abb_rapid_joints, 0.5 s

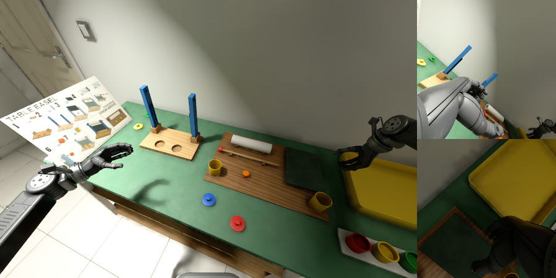R joints 91 65 -116 51 120 -71 88, 521 -521 131, 26 72 -64, -22 -61 -77, 54, tips 13 7 104, 18 74 105, 3 73 105, -10 72 102, -22 70 93. L joints -14 53 9 106 141 -45 3, 447 268 239, 0 -100 0, -100 0 0, 62, tips 13 -2 104, 17 -77 105, 3 -76 106, -10 -77 102, -23 -78 90. Torso joints 715. Base. Head 0 45. Camera 134 0 627, 71 0 -71, 0 -100 0
T_ROB_R: MoveAbsJ [91.1,64.8,-115.7,50.8,120.3,-71.3,88.3], vmax, fine, tool0;
T_ROB_R: g_MoveTo 53.8;
T_ROB_R: Set_thumb [13.1,6.7,104.4];
T_ROB_R: Set_index [18.1,73.8,105.4];
T_ROB_R: Set_middle [3.2,72.5,104.8];
T_ROB_R: Set_ring [-10.2,72.0,102.0];
T_ROB_R: Set_little [-22.0,70.3,92.9];
T_ROB_L: MoveAbsJ [-13.7,53.2,8.5,105.7,141.3,-45.3,3.1], vmax, fine, tool0;
T_ROB_L: g_MoveTo 62.2;
T_ROB_L: Set_thumb [12.7,-2.0,104.4];
T_ROB_L: Set_index [17.4,-77.1,105.0];
T_ROB_L: Set_middle [3.4,-76.4,105.6];
T_ROB_L: Set_ring [-10.2,-77.0,102.2];
T_ROB_L: Set_little [-22.9,-78.3,90.5];
Set_torso [714.6];
Set_base [0.0,0.0,0.0];
Set_head [0.0,44.9];

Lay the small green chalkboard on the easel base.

T_ROB_R: MoveAbsJ [81.3,60.6,-113.4,44.9,124.2,-66.0,84.6], vmax, fine, tool0;
T_ROB_R: g_MoveTo 50.1;
T_ROB_R: Set_thumb [13.0,8.2,104.5];
T_ROB_R: Set_index [17.9,70.9,105.5];
T_ROB_R: Set_middle [3.2,70.9,104.8];
T_ROB_R: Set_ring [-10.2,70.7,102.0];
T_ROB_R: Set_little [-22.7,72.9,92.0];
T_ROB_L: MoveAbsJ [-13.8,53.1,8.6,105.7,141.3,-45.3,3.1], vmax, fine, tool0;
T_ROB_L: g_MoveTo 62.3;
T_ROB_L: Set_thumb [12.9,-2.1,104.9];
T_ROB_L: Set_index [17.4,-77.0,105.4];
T_ROB_L: Set_middle [3.5,-76.6,105.6];
T_ROB_L: Set_ring [-10.2,-77.2,102.2];
Set_base [0.1,0.1,0.0];
Set_head [-0.1,45.0];
